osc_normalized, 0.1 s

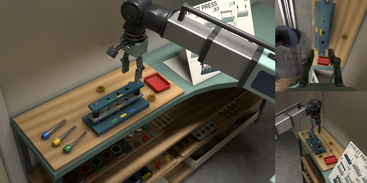R 667 210 184, 0 0 -100, 99 12 0, 44. Camera 59 795 842, 53 -54 -66, -67 -74 7

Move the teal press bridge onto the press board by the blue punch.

[0.007, 0.051, -0.049, 0.002, 0.000, -0.032, 0.08]
